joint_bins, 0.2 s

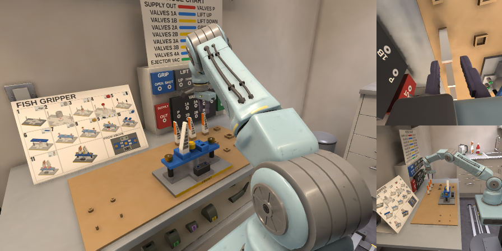R joints 17 56 -23 57 -4 84 27, 653 -307 136, 0 0 -100, -100 -1 0, 33. Torso joints 514. Base. Camera -29 252 410, 76 -53 -37, -59 -80 -6

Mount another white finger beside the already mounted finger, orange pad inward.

128 131 129 134 133 117 131 116 128 128 128 128
